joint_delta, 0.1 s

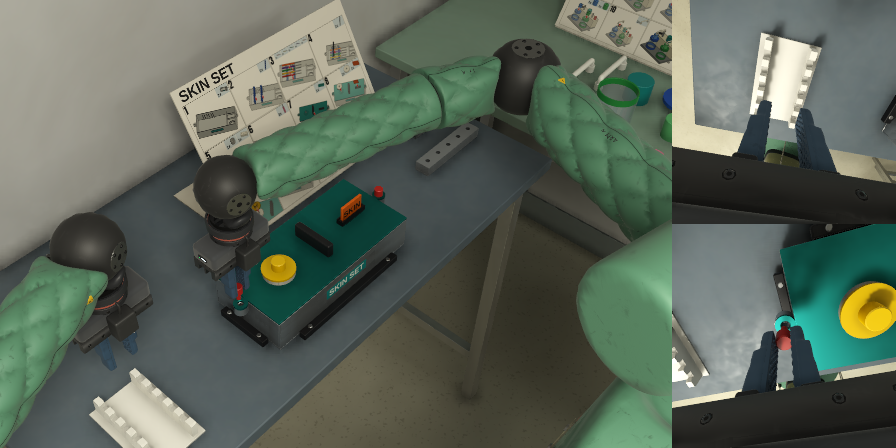R joints 92 18 -93 102 91 -87 74, 692 126 111, 0 0 -100, 19 -98 0, 14. L joints 93 66 -89 121 -87 93 -114, 647 340 161, 0 0 -100, 19 -98 0, 26. Torso joints 643. Camera -65 519 1099, 56 -43 -71, -60 -80 1

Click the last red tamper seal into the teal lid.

R500502500502499500500486
